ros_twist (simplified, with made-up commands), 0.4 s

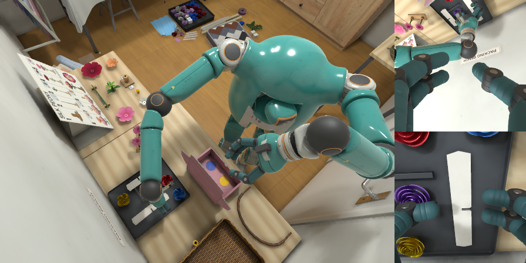R 571 -329 62, -1 0 -100, 53 85 0, 42, tips 0 -30 129, 12 29 130, -12 29 130. L 467 -118 497, 18 -54 -82, 94 33 -1, 26, tips 0 22 146, 12 -20 146, -12 -20 146. Base. Camera 674 -187 1050, -43 -8 -90, -32 94 7

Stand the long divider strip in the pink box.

right_twist: {linear: {x: -0.003, y: 0.002, z: -0.014}, angular: {x: 0.00, y: 0.00, z: 0.00}}
right_gripper: {position: 0.040}
right_thumb: {thumb_x: 0.000, thumb_y: 0.006, thumb_z: 0.001}
right_index: {index_x: 0.000, index_y: -0.009, index_z: 0.000}
right_middle: {middle_x: 0.000, middle_y: -0.009, middle_z: 0.000}
left_twist: {linear: {x: 0.000, y: 0.000, z: 0.000}, angular: {x: 0.00, y: 0.00, z: 0.00}}
left_gripper: {position: 0.026}
left_thumb: {thumb_x: 0.000, thumb_y: 0.000, thumb_z: 0.000}
left_index: {index_x: 0.000, index_y: 0.000, index_z: 0.000}
left_middle: {middle_x: 0.000, middle_y: 0.000, middle_z: 0.000}
cmd_vel: {linear: {x: 0.000, y: 0.000}, angular: {z: 0.000}}
